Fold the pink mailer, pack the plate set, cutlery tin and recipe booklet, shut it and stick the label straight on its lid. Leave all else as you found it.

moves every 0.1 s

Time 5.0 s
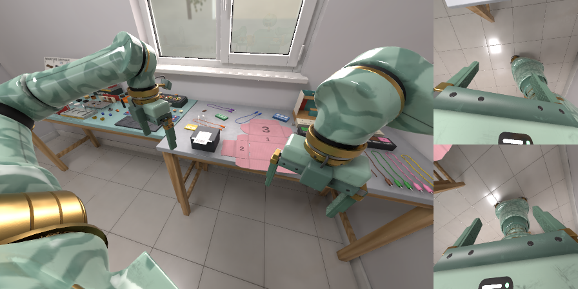C540 R544571292500600501582500443110e599514245 L457571338499600500582501443110e393536313 E535540

hold
R500498499 L500498499
R500493499e498491497 L500493499e500495499
R499486499e496482496 L499486499e499489499
R499480499e494477494 L499480498e499484499
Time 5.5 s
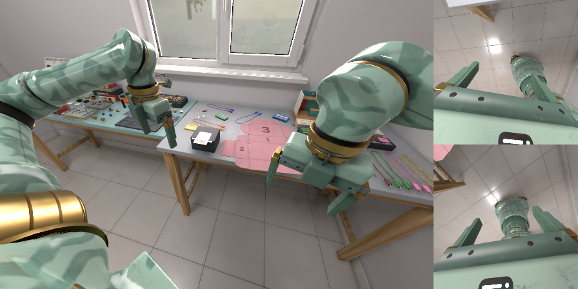C540 R544570292500600501582500443110e598512244 L457569338499600500582501443110e393535313 E535540

R499476498501500500500e494475493 L499477498e501482499
R500479499e495479494 L500479499501500500500e500483500
R500483500e496482496 L500483500e500484499
R500483500e495481496 L500483500e500482498
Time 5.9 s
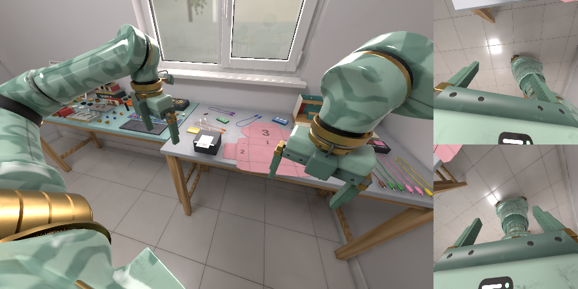C540 R546568295500600501582501443110e598510245 L459568341499600501582501443110e395535316 E535540

R500480499e495479495 L500480499e500480498
R500481499e495479496 L500480499500500499500e500481498
R500481499e494478496 L500480500e500480498
R500479500e494477496 L500479500e501478499
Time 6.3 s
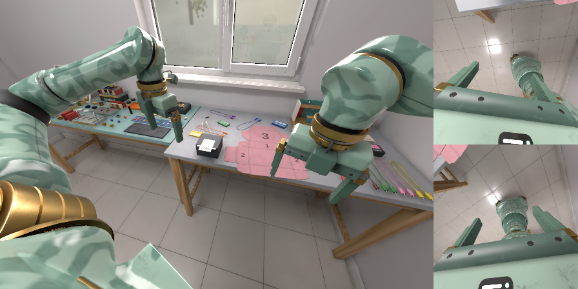C540 R548569298500600501582501443110e598509246 L461569344500600500582500443110e397536318 E535540

R500477500e494477496 L500478499e501477499
R500479499e495478496 L500479499e500478499
R500478499e495477496 L500478499e501478499
R500478500e495477496 L500478500e501477499
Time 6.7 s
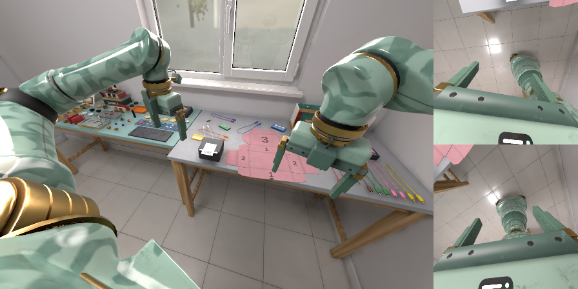C540 R550569301500600501582501443110e598509247 L463569347500600500582500443110e400536321 E535540

R500479500e495478497 L500478500e501478499
R500479500e495478497 L500479500e501479499
R500479500e495478497 L500479500e501479499
R500480500e496479497 L500480500e501480499
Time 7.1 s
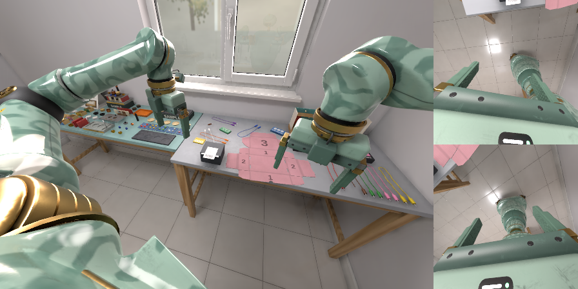C540 R552570304500600501582501443110e598509248 L465569349500600500582501443110e402536323 E535540

R500480500e496479497 L500480499e502480500
R500481500e496480498 L500481499e502480500
R500485500e497482499 L500485500500500500500e501481499
R501491500e499488499 L500491500e501487501
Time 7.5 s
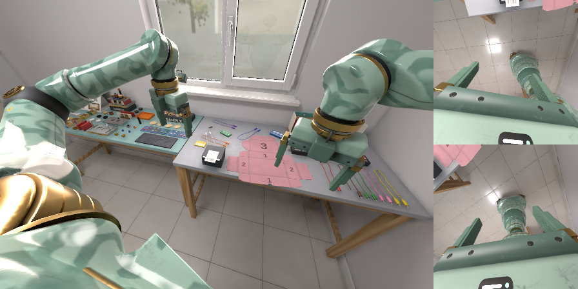C540 R553571306500600501582501443110e598509249 L466570351499600500582501443110e403537324 E535540

Re499494500
hold
L500499501500500500500
L500498500
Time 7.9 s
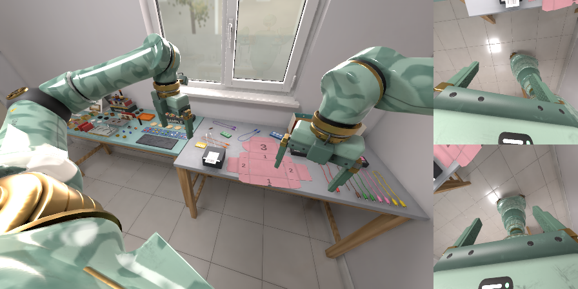C540 R554572306500600501582501443110e598510249 L466572352499600500582501443110e403537324 E535540

hold
L500499499
B501499501
B503499502
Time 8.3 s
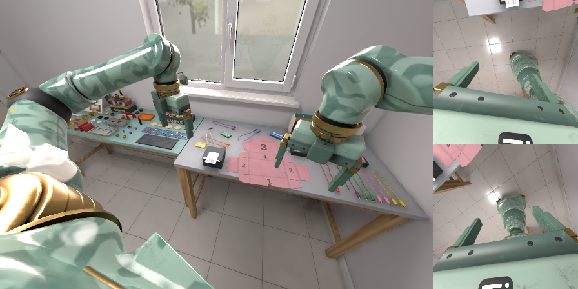C540 R554572306500600501582501443110e598510249 L467572352499600500582501443110e404537325 E535540

B506498504
B508497506
B510496508
B513495509
